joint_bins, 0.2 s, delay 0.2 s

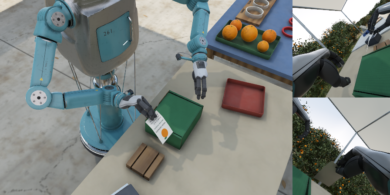R joints 32 46 -69 113 -71 -63 109, 527 -182 972, 91 5 -40, 40 2 92, 0, tips 15 40 123, 24 50 125, 6 52 125. L joints 76 39 -90 96 18 -18 59, 590 44 968, 39 -37 -85, -62 58 -53, 46, tips 15 -16 124, 24 -78 126, 7 -77 125. Torso joints 328. Base. Camera 937 -667 1812, -44 49 -75, 74 68 1

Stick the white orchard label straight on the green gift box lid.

127 109 124 126 126 128 113 0 128 128 128 128 128 128 128 128 128 128 128 128 128 128 128 128 121 128 128 128 128 128 128 128 128 128 128 128 128 128
